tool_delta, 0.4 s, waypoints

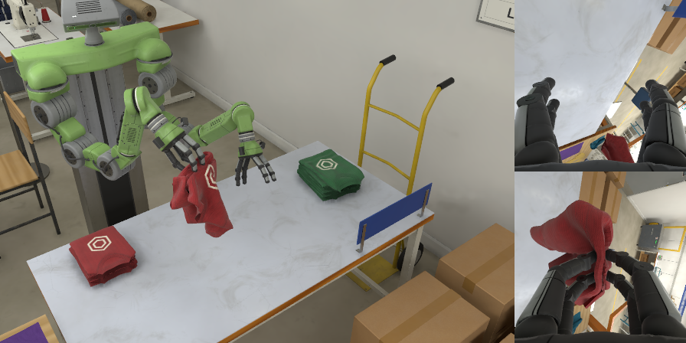R -189 832 1237, 65 67 -36, 54 -74 -40, 4, tips 19 -8 146, 18 13 148, -18 12 147, -18 -9 145. L -13 1092 1524, 19 85 -49, 74 -45 -50, 126, tips 19 74 147, 18 -74 146, -18 -74 146, -18 74 147. Base. Camera 1322, 0 57 82, 100 1 0

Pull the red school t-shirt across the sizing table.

R500501500500500500496t500530480i500455467m500456467r500540470 L499500500t500499500i500500500m500500500r500500499 B500500500
